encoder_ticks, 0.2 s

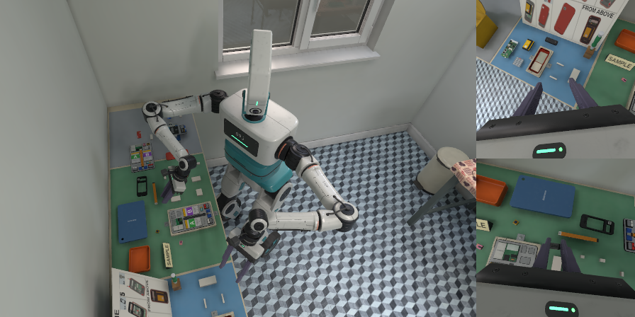R joints 91 31 -104 116 -123 90 116, 482 -155 880, 45 -23 -86, -46 -89 0, 25. L joints 105 70 -101 115 -108 71 53, 528 336 982, 50 3 -87, 7 -100 0, 70. Torso joints 348. Base. Camera 824 588 2122, -48 -42 -77, -70 71 5
3083,2401,859,3372,646,3074,3370,25,3243,2841,898,3357,825,2858,2650,70,348,0,0,2048

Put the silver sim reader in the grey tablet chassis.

3068,2288,878,3323,668,3114,3434,22,3245,2841,899,3356,828,2860,2648,70,346,0,0,2048
